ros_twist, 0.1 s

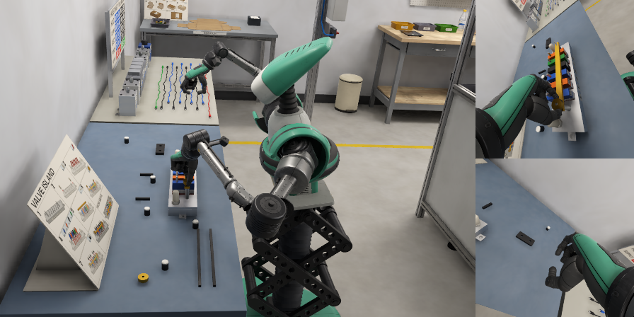R 379 -418 224, 0 2 -100, 100 0 0, 16, tips 17 25 106, 17 68 108, 7 44 74, -10 40 66, -21 39 59. L 402 120 108, 1 -1 -100, -33 94 -1, 11, tips 12 -29 125, 19 -65 125, 7 -45 70, -10 -42 62, -21 -41 56. Base. Camera 421 1564 897, -11 -89 -44, -99 9 7

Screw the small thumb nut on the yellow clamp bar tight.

right_twist: {linear: {x: 0.000, y: 0.000, z: 0.000}, angular: {x: 0.00, y: 0.00, z: 0.00}}
right_gripper: {position: 0.016}
right_thumb: {thumb_x: 0.000, thumb_y: 0.000, thumb_z: 0.000}
right_index: {index_x: 0.000, index_y: 0.000, index_z: 0.000}
right_middle: {middle_x: 0.000, middle_y: 0.000, middle_z: 0.000}
right_ring: {ring_x: 0.000, ring_y: 0.000, ring_z: 0.000}
right_little: {little_x: 0.000, little_y: 0.000, little_z: 0.000}
left_twist: {linear: {x: -0.003, y: 0.000, z: -0.001}, angular: {x: 0.00, y: 0.00, z: 0.00}}
left_gripper: {position: 0.000}
left_thumb: {thumb_x: -0.007, thumb_y: -0.011, thumb_z: 0.010}
left_index: {index_x: 0.014, index_y: 0.007, index_z: 0.006}
left_middle: {middle_x: 0.000, middle_y: 0.000, middle_z: 0.000}
left_ring: {ring_x: 0.000, ring_y: 0.000, ring_z: 0.000}
left_little: {little_x: 0.000, little_y: 0.000, little_z: 0.000}
cmd_vel: {linear: {x: 0.000, y: 0.000}, angular: {z: 0.00}}
